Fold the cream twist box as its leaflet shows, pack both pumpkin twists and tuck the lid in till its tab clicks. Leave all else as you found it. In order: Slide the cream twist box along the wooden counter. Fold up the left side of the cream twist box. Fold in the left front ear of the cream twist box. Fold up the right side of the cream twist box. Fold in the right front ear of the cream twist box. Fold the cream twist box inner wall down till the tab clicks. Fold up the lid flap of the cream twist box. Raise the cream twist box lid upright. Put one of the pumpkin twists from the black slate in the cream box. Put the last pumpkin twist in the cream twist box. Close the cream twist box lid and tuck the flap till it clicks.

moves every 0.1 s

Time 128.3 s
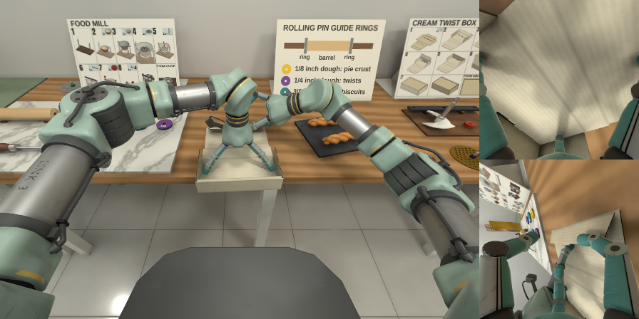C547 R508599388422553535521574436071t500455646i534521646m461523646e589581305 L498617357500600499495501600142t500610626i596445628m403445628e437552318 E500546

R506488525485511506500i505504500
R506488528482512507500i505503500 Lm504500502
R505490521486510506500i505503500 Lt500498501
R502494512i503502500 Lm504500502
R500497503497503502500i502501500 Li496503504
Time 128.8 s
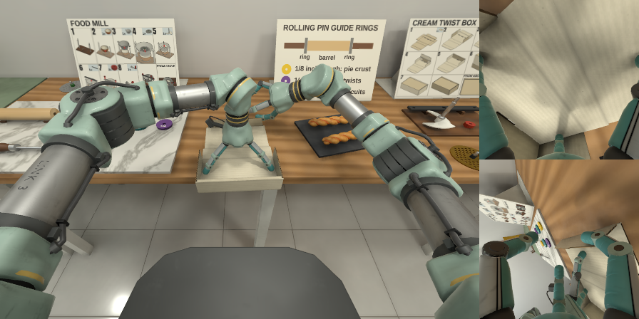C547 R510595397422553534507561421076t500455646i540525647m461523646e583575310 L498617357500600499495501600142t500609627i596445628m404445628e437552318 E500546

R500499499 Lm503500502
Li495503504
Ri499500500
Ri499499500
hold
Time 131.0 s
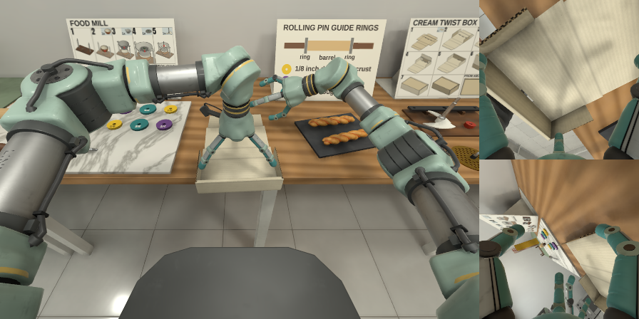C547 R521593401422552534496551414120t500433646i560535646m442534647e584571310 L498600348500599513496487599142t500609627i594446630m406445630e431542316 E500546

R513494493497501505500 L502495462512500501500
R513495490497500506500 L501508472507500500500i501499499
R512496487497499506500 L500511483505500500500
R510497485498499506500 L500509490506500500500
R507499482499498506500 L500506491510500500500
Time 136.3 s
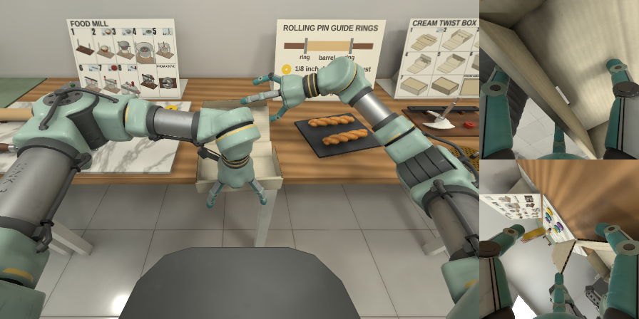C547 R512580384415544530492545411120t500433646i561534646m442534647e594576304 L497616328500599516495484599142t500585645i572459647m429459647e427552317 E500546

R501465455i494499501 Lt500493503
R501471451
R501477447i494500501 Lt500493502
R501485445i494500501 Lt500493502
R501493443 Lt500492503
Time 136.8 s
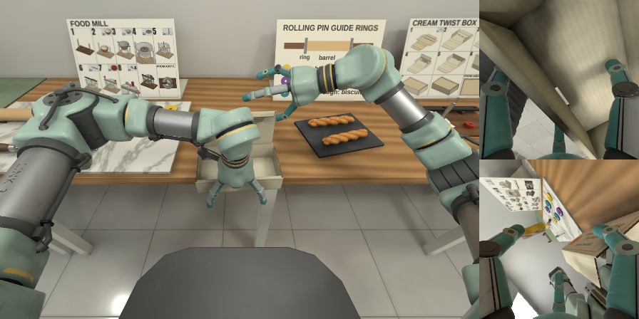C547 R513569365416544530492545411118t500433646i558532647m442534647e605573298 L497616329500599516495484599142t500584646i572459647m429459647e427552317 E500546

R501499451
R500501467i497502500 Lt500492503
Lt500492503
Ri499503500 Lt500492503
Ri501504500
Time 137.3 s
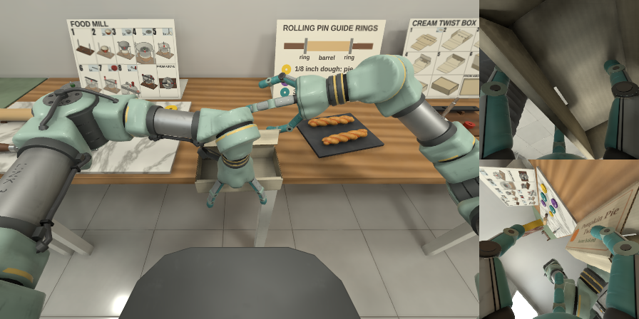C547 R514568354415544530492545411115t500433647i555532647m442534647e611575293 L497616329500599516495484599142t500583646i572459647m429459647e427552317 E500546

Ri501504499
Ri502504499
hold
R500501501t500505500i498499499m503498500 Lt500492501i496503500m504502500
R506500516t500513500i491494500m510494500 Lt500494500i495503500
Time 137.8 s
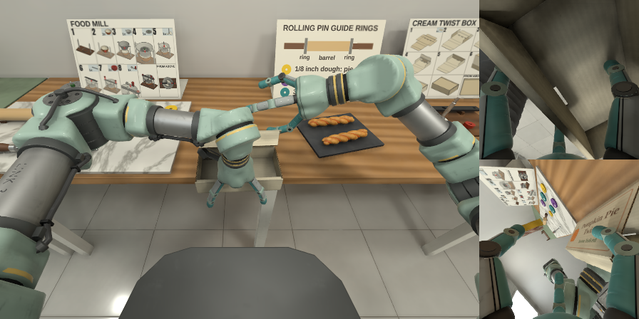C547 R514568353415544530492545411115t500434647i555533647m442533647e611575293 L497616329500599516495484599142t500582646i570459647m430460647e427552317 E500546

R514499531i491494500 Lm504502500
R528499536t500509500i490494500m510494500 Lt500493501i497502499m504502500
R541500531t500504500i490494500m510494500 L499502497t500491502i496502500m504502500
R551500522t500503500i491495500m510494500 L499491497i496502500m504502500
R556501515500501499500t500505500i496498500m504498500 L500478497496500500500t500491502i496502500m504502500
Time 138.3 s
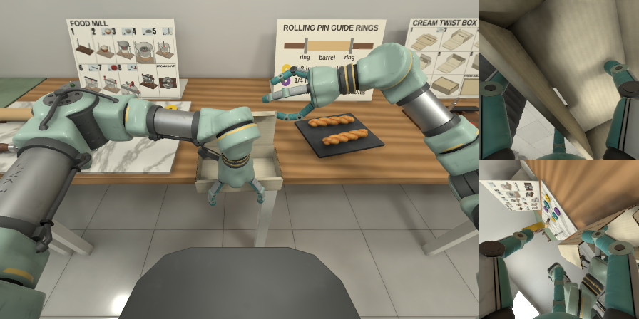C547 R525568365415544529492545411083t500447647i540523647m458524647e612572293 L497616328500599515495485599135t500581645i563463647m437464647e427552316 E500546

R554504508501502493500t500507500i497499500m504498500 L503466501493500500500t500492502i496502500m504502500
R550508503502502486500t500499500i497499500 L506462507492500499500t500495501i496502500m504502500
R546511501503503480500t500505499i489493498m512493498 L505472515492500500500i496502500m504502500
R545513500503503477500t500503500i500499500m502499500 L502485522t500497500i496502500m504502500
R545513500502504477500t500507500i495497499m506496499 L499495524t500496500i496503500m504503500
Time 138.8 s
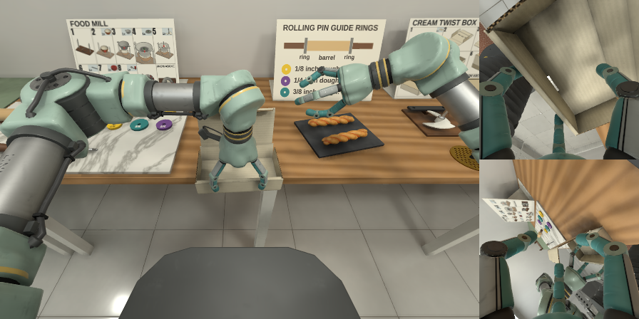C547 R545572368425557533498548412066t500454646i533519646m466519646e619565287 L499605332500600506495494600120t500571647i558466647m443466647e429544316 E500546

R545513500502504476500t500503501i505503501m496502501 L498499522t500496500i496503500m504503500
R544513500502503476500t500501500 L498500519t500496500i496503500m504503500
R544513500503503476500 L498500517t500496500i496502500m504502500
R544514500503503476500 L498501517t500496500i496502500m504502500
R544514500503503476500 L498501517t500496500i496502500m504503500
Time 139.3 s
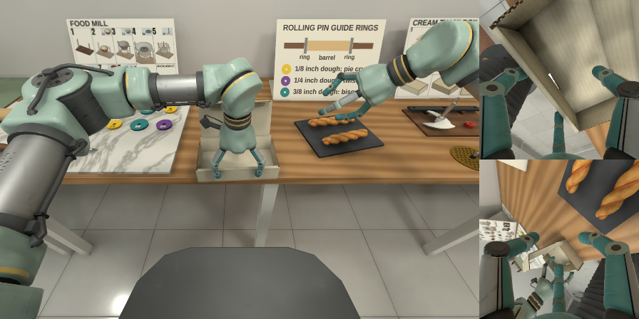C547 R564578368448577538510549413070t500456646i537521647m463521647e623557283 L498604341499600505495495600107t500564647i552470647m448470647e430543316 E500546

R544514500502503476500 L498501517t500496500i496503500m504503500
R544515500502503476500 L498500515t500496500i496503500m504503500
R543518500502504477500 L498500510t500496500i496503500m504502500
R541524502501503477500 L499497504t500496500i496502500m504502500
R532536505499502481500 L498479495t500496500i495502500m504502500
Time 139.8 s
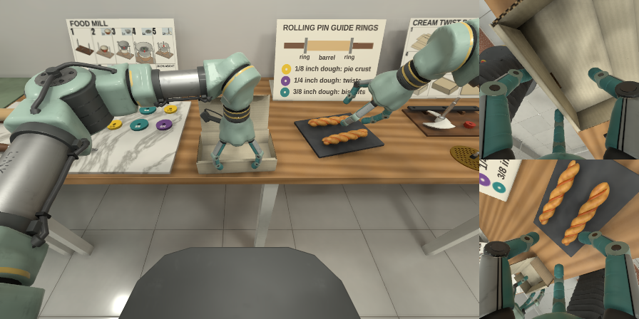C547 R583585369477588542521546414071t500456646i538522647m463521647e626552280 L498604347499600505495494600094t500558647i547473647m454473647e431543316 E500546

R520545507497501485500 L494460488t500496500i496502500m504503500
R509539506497501491500 L477451485t500496500i496503500m504503500
L458457486500500499500t500496500i496503500m504503500e465481489
R500508500 L442470488501501496500t500496500i496503500m504502500
L436481491503502492500t500496500i496502500m504502500
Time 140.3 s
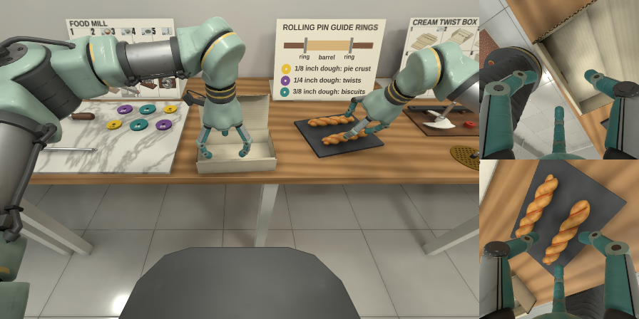C547 R589597371489591539526540412071t500456646i538522647m463521647e624554281 L488589343501600506495494600081t500552647i541477647m459477647e420534313 E500546

L443491494505504487500t500495500i496502500m505502500
L455498496507506483500t500495500i496502500m504502500
L467503497508507480500t500495500i496502500m504502500
L475505498509508478500t500495500i496502500m504503500
L478506499509508477500t500495500i496502500m504503500
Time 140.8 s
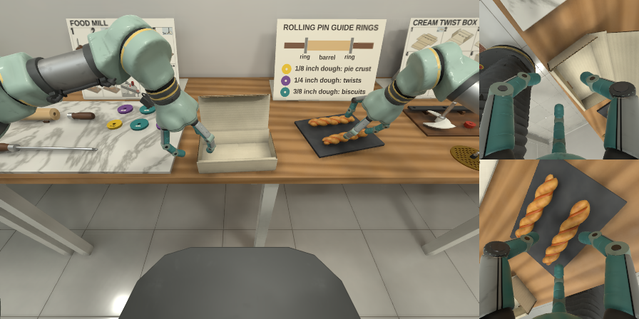C547 R589597371489591539526540412071t500456646i538522647m463521647e625554282 L471587342523596514500485599068t500545647i535480647m465480647e394542302 E500546

L480506499509508477500t500495500i496503500m504503500
L480507499509507477500t500495500i496503500m505502500
L481507499509507477500t500495500i496503500m505502500
L481507499509508477500t500495500i495502500m505502500
L481507499510508477500t500495500i495502500m504503500
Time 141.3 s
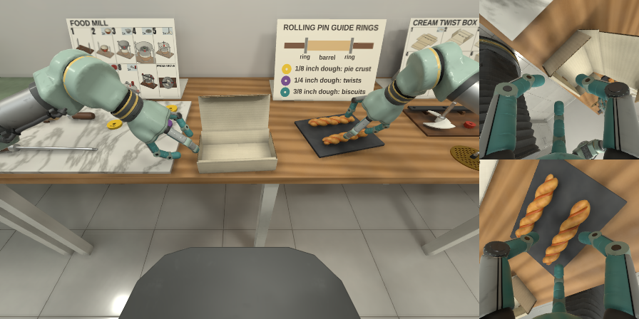C547 R589597372489591539526540412071t500456646i538522647m463521647e625554282 L464589343554582521504473596054t500538647i530483647m471483647e377557288 E500546

L481507499510508477500t500495500i495502500m504503500
L482508499509507477500t500495500i496503500m504503500
L482508500509507477500t500495500i496503500m505503500
L483508500509507478500t500495500i496503500m505502500
L487506500507505484500t500495500i495502500m505502500
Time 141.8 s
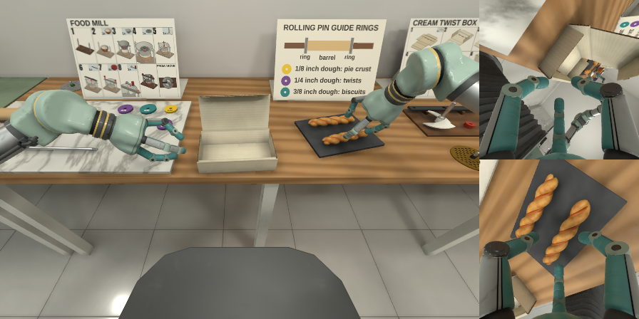C547 R589597372489591539526540412071t500456646i538522647m463521647e625554282 L458591343578559522504460591039t500530647i523487647m478487647e367570274 E500546

L493503499504503490500t500495500i495502500m505503500
Lt500495500i495502500m505503500
Lt500495500i496503500m505503500
Lt500495500i496503500m505503500
Lt500495500i496503500m505503500
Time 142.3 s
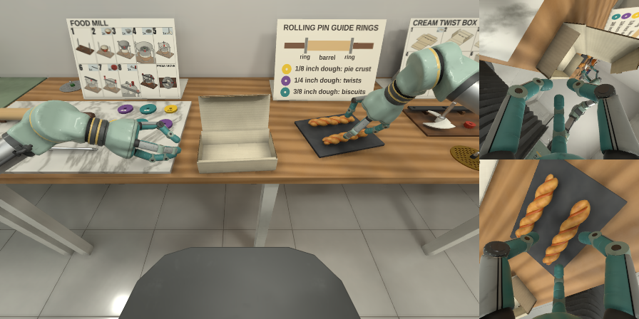C547 R589597372489591539526540412071t500456646i538522647m463521647e625554282 L456592344583551522503456590024t500522647i517490647m485491647e366572270 E500546

Lt500495500i495503500m505503500
Lt500495500i495503500m505503500
R500500497 Lt500495500i495503500m505503500
Lt500495500i495503500m505503500
Lt500495500i495503500m505503500
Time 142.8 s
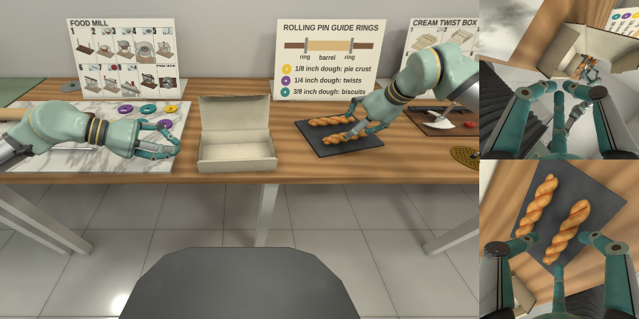C547 R589597371489591539526540412071t500456646i538522647m463521647e625554282 L456592344583551522503457590008t500514647i510494647m492495647e366572270 E500546

Lt500495500i495503500m505503500
Lt500495500i495503499m504502499
Lt500495500
Lt500494500
R499506500498500500500 Lt500496498i494503497m506503497
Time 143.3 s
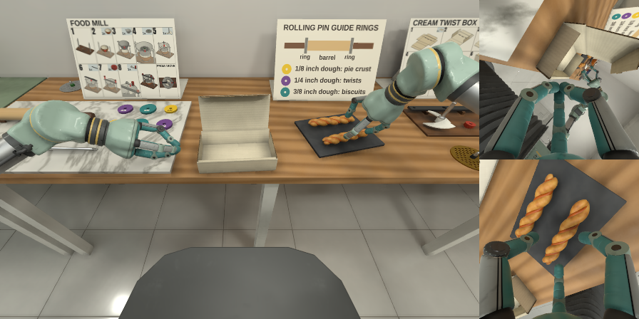C547 R589597371489591539526540412071t500456646i538522647m463521647e625554282 L456592344583551522503457590000t500508648i507496648m494496648e366572271 E500546

R499516503496500500500 Lt500489493i483509490m516509489
R498527504494499499500 Lt500480487i473516479m526516479
R498534504493499499500 Lt500475483i467519471m532519471
R499530502494500498500
R500519500
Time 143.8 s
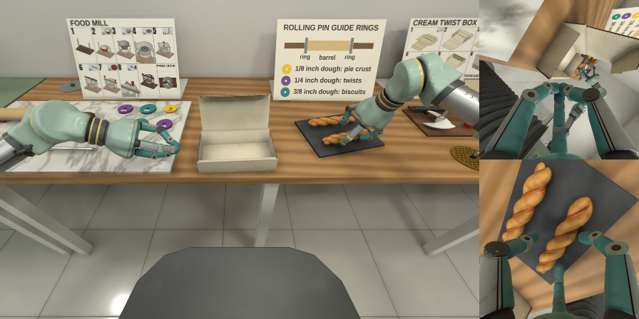C547 R589606373490594532527534410071t500456646i538522647m463521647e622557285 L456592344583551522503457590000t500507646i505498647m495498647e366572270 E500546

hold
R500503498500500500500
hold
hold
Rt500504500i496498500m504498500 L500501499
Rt500512500i489494500m511494500
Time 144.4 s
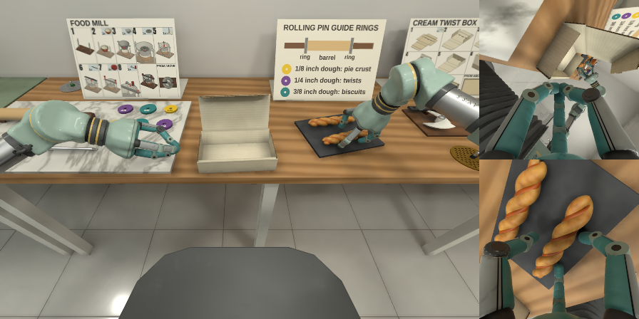C547 R589608373491595531527532409070t500457646i537521647m463521647e621558286 L456592344583551522503457590000t500507646i505498647m495498647e366572271 E500546

Rt500512500
Rt500512500i489494500m511494500
Rt500512500i489493499m511494499
Rt500506500i489493499m511493499
Rt500502499i496497499m504497499
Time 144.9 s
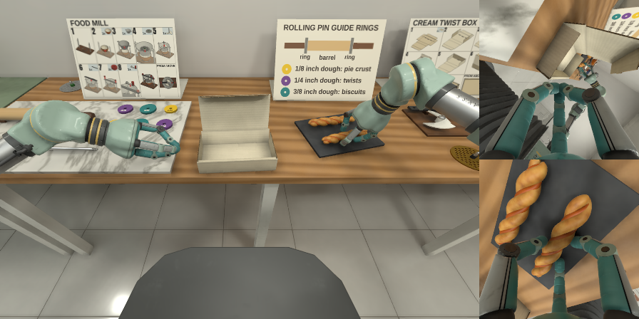C547 R589608373490595531527532409040t500470648i523515647m477515647e622558286 L456592344583551522503457590000t500507646i505498647m495498647e366572271 E500546

Rt500505497i495496497m504496497
Rt500510496i492494495m508494495
Rt500512496i490493495m510493495
hold
Rt500511496i492493496m508493496
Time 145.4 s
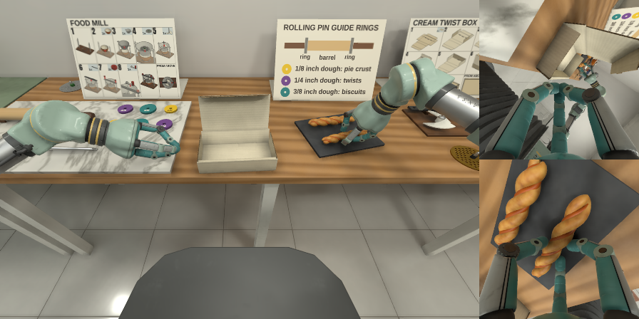C547 R589608373490595531527532409031t500472646i517513645m483512645e621558286 L456592344583551522503457590000t500507646i505498647m495498647e366572270 E500546

hold
hold
R500496498
R500478496503500501500
R499457493505500502500
R489444488508501503500
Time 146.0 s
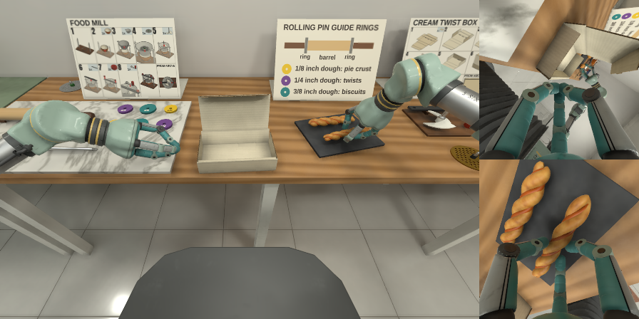C547 R589603372490594533527534410027t500473646i515511644m485511644e622556285 L456592344583551522503457590000t500507646i505498647m495498647e366572270 E500546

R476445484509502503500
R457461481508503502500
R443478480505504501500
R432492480502505501500
R429498481500505500500
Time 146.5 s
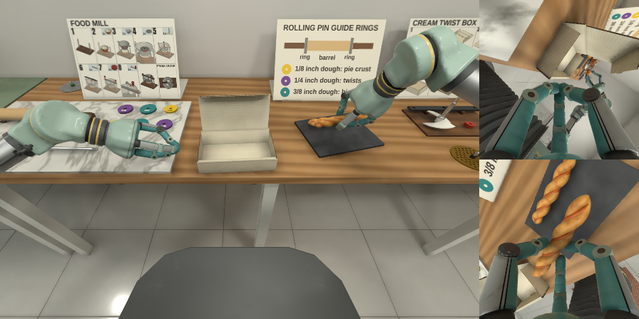C547 R573588367489590542522543413026t500473646i514511644m486511644e622551285 L456592344583551522503457590000t500507646i505498647m495498647e366573271 E500546

R428501481499505500500
R428501481499505500500
R428501480499505500500
R428501481499505500500
R428501484499505500500
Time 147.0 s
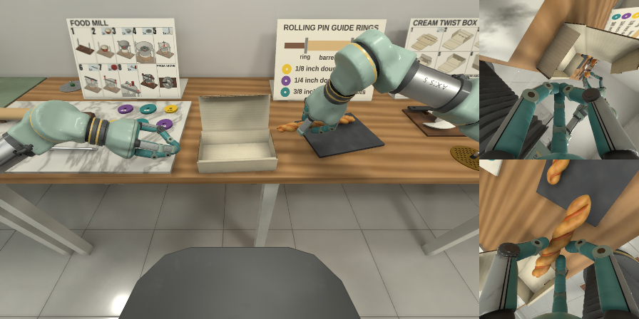C547 R545588360493591541516542411026t500473646i514511644m486511643e609549298 L456592344583551522503457590000t500507646i505498647m495498647e367572271 E500546

R428502487499505500500
R427502491499505500500
R427502495499505500500
R427503500499505500500
R428505504499505501500
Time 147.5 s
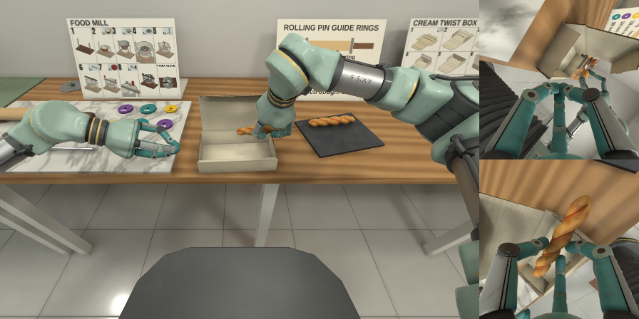C547 R516589358496591540510540409026t500473646i514511643m486511643e586545311 L456592344583551522503457590000t500507646i505498647m495498647e367572270 E500546

R436514511497505500500e428504519
R448522515495504500500e436512514
R467520513
R484513507
hold
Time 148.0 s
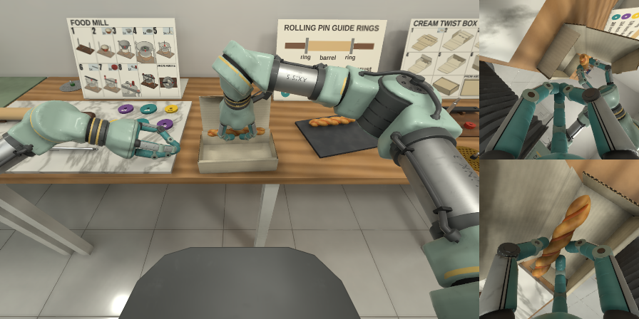C547 R497595363498593536505536407026t500473646i514511643m486511643e565546316 L457592344583551522503457590000t500507646i505498647m495498647e367572270 E500546

hold
hold
R500500498
R500505499499501500500
R501515499498501500500
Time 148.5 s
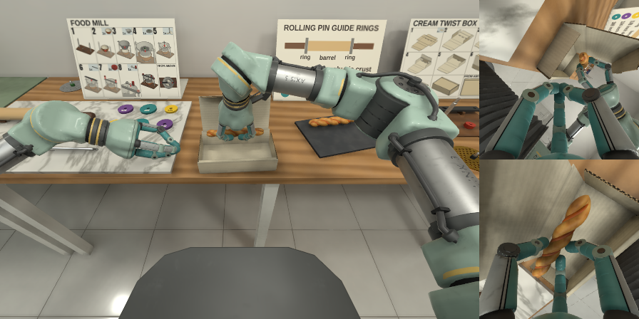C547 R497596363498593536505536407026t500473646i514511643m486511643e565547316 L457592344583551522503457590000t500507646i505498647m495498647e367573270 E500546

R502524499
R502530499497500500500
R502531499t500510497
R502530499
R501524498
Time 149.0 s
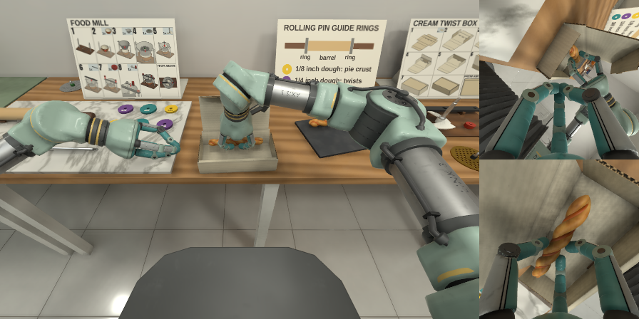C547 R497606363498595532504532406026t500473646i514511643m486511643e564554316 L457592344583551522503457590000t500507646i505498647m495498647e367573270 E500546

hold
hold
hold
hold
R501494497i496495498m504495498
R501487496t500503498i502498500m498498500
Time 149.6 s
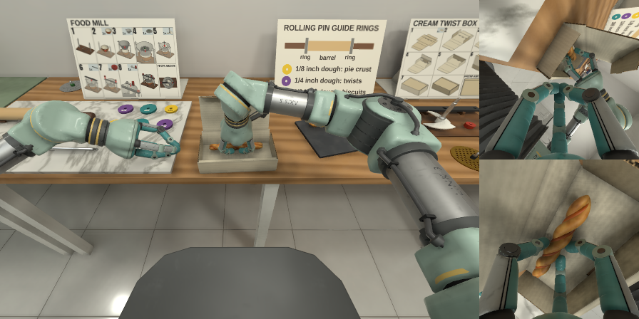C547 R497610363498595532504532406026t500474646i514511643m486511643e565556316 L457592344583551522503457590000t500507646i505498647m495498647e367573270 E500546

R501473496t500492501i514505503m486505503
R502461495t500484501i522510503m478510503
R507453485504500500500t500483500i523511502m477511502
R516452475508499501500t500489500i514507501m486507501
R534462471509499501500t500496500i506503500m494503500
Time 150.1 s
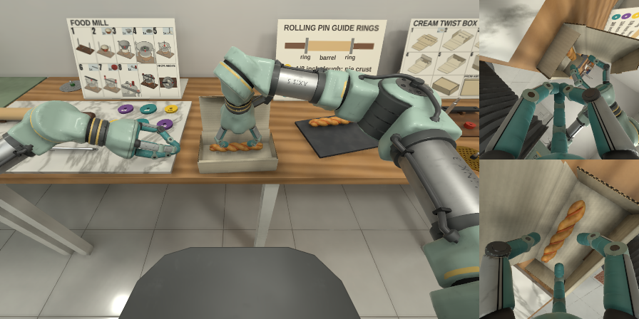C547 R499596360498593536505536407069t500457646i536521647m464521646e568546316 L457592343583551522503457590000t500507646i505498647m495498647e367573270 E500546

R551473476507498501500
R564485487504498500500
R570492499502498500500
R569495511501498500500e553511480
R568496520501498500500e547515480
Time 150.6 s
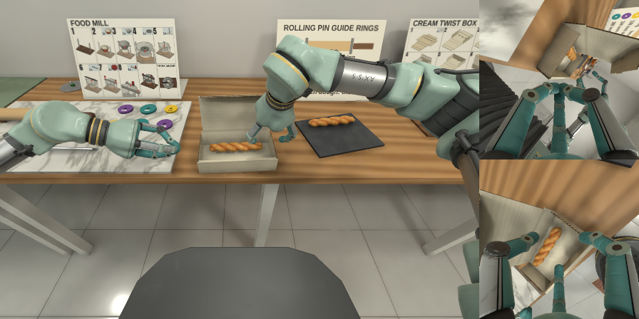C547 R521588356496591542507542410071t500456647i538522647m462522647e591543308 L457592344583551522503457590000t500507646i505498647m495498647e367573271 E500546

R565498527
R564498532501498500500
R563499534
R563498536501498500500
R562498536
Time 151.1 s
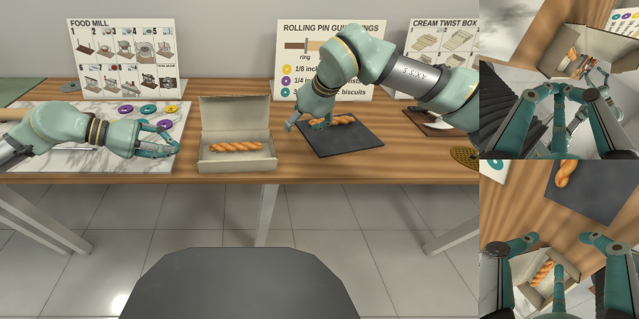C547 R546587368495590543509543410071t500456647i538522647m462522647e606546300 L456592344583551522503457590000t500507646i505498647m495498647e367573270 E500546

R562498536501499500500
R562498535502499500500
R562499535502499500500
R561502535501498500500
R558508535
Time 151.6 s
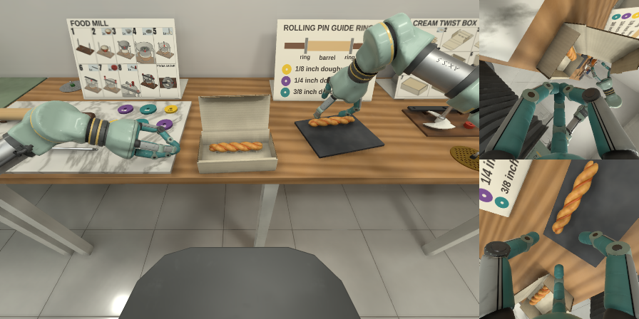C547 R571586383494590544511544411071t500456647i538522647m462522647e612547295 L456592344583551522503457590000t500507646i505498647m495498647e366573270 E500546

R546524532498499499500
R531537526496499499500
R515535515
R506522507
R501508500
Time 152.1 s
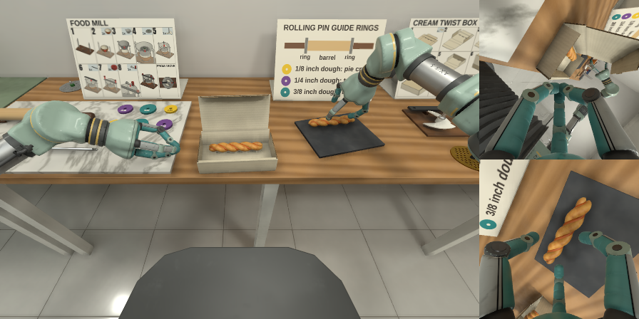C547 R584597393494592540513540409071t500456647i538522647m462522647e608551298 L456592343583551522503457590000t500507646i505498647m495498647e366573270 E500546

hold
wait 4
R500501498
hold
hold
hold
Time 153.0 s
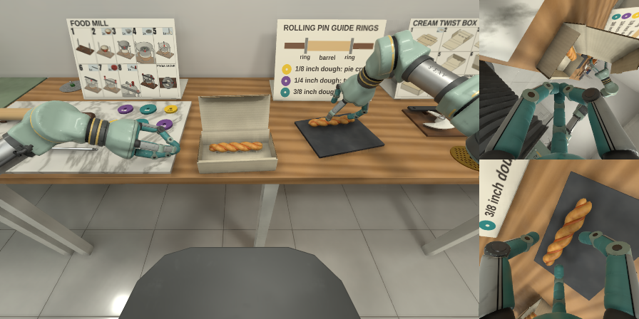C547 R584597393494591540513540409071t500456647i538522647m462522647e608551299 L456592344583551522503457590000t500507646i505498647m495498647e366573270 E500546

R500510500497500500500
R500521502495500499500
R500531503493501499500
R500533501493501498500
R499524499
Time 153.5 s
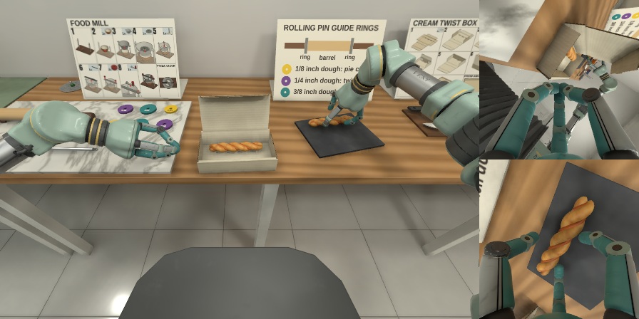C547 R584606395495594533512534407071t500456647i538522647m462522647e603554302 L456592344583551522503457590000t500507646i505498647m495498647e366573270 E500546

hold
hold
R500501496
hold
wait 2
Rt500505500i496498500m504498500
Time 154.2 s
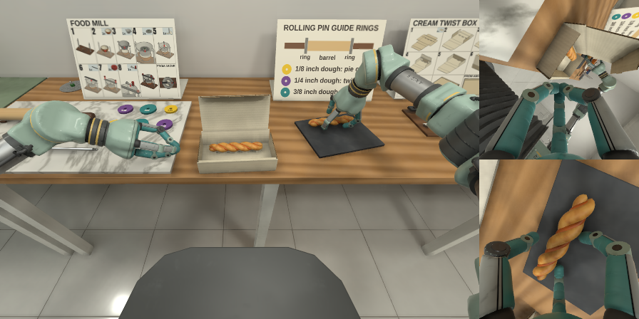C547 R584608395496595532512532406071t500456647i538522647m462522647e602555303 L456592344583551522503457590000t500507646i505498647m495498647e366573270 E500546

Rt500512500i490494500m510494500
Rt500512500i490494500m510494500
Rt500513500i489494500m510494500
Rt500513500i489494500m511494500
Rt500507500i489494500m511494500
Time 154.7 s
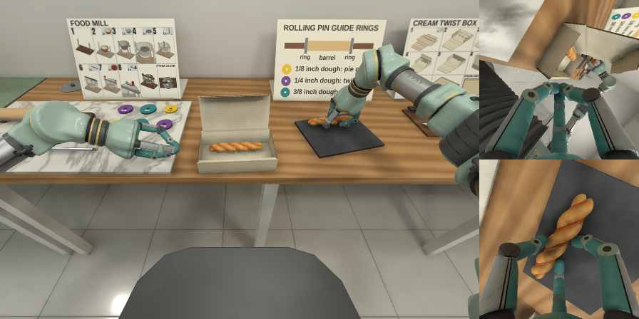C547 R584608395496595532512532406043t500471648i525516647m475516647e602555303 L456592344583551522503457590000t500507646i505498647m495498647e366573270 E500546

Rt500499499i489493500m511493500
Rt500506498i497497498m503497498
Rt500511496i494495496m505495496
Rt500516495i492494494m508494494
Rt500515495i490492495m509493495
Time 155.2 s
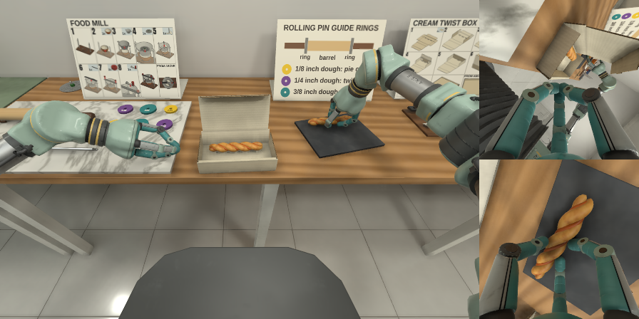C547 R584608395496595532512532406033t500473647i518514645m481513645e602555303 L456592344583551522503457590000t500507646i505498647m495498647e366573270 E500546

Ri492492495
hold
hold
R499497496
R500479495502500501500
